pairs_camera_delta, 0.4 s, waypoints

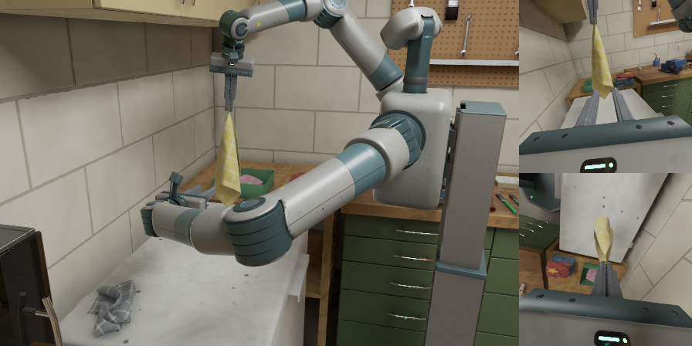R -97 -213 1374, -10 81 58, -99 -13 1, 2. L -155 51 1222, 30 -21 93, 95 10 -28, 31. Base. Camera 665, 1 -95 -30

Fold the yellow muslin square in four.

R: position x=+0 y=-1 z=+1 grip=-2 | L: position x=+0 y=+0 z=+1 rotation rx=-0.5 ry=+0.1 rz=-0.3 | base forward=+0 left=+0 turn_left=+0.0
